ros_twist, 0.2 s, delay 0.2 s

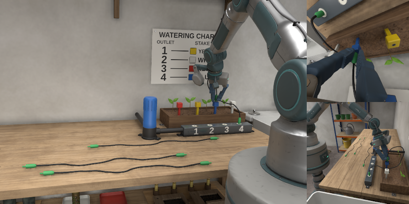R 779 -171 142, 39 -27 -88, 63 78 4, 11. Base. Camera -401 451 405, 94 -25 -22, -25 -97 3

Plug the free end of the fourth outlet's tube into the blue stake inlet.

twist: {linear: {x: 0.000, y: 0.000, z: -0.008}, angular: {x: 0.00, y: 0.00, z: 0.00}}
gripper: {position: 0.000}
cmd_vel: {linear: {x: 0.000, y: 0.000}, angular: {z: 0.00}}
